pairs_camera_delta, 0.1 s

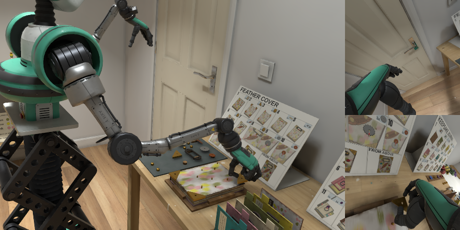R 246 229 1088, -11 92 39, 96 21 -21, 18, tips 17 24 107, 17 69 108, 6 45 62, -10 43 56, -22 42 50. L -158 -353 1551, -7 92 38, -81 17 -56, 96, tips 15 12 123, 21 -106 124, 4 -106 125, -13 -107 122, -28 -104 102. Base. Camera 651, 7 -92 -38

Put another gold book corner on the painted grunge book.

R: position x=+0 y=+0 z=+4 rotation rx=+0.9 ry=-0.6 rz=-0.9 grip=-15 thumb thumb_x=+0 thumb_y=+7 thumb_z=-3 index index_x=+1 index_y=-7 index_z=-3 middle middle_x=+0 middle_y=+0 middle_z=+0 ring ring_x=+0 ring_y=+0 ring_z=+0 little little_x=+0 little_y=+0 little_z=+0 | L: position x=+0 y=+0 z=+0 | base forward=+0 left=+0 turn_left=+0.0
